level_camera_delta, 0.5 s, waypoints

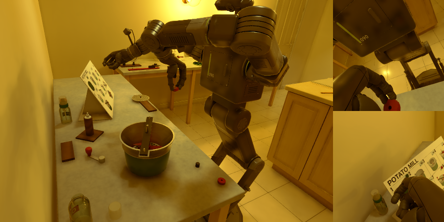R -286 251 995, -57 64 -51, -66 0 75, 27, tips 16 17 106, 16 76 107, 6 44 74, -10 40 66, -22 39 60. L 49 255 768, 0 100 0, -71 0 -70, 20, tips 15 -28 124, 23 -62 125, 6 -64 125, -10 -42 56, -22 -42 51. Base. Camera 584, 2 43 90, 100 -5 0

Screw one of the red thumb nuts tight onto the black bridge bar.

R500500500500500500501t500500500i501501500m500500500l500500500 L417544549500432501486t501480494i499509497m500511495r500500500l501501500 B500501500
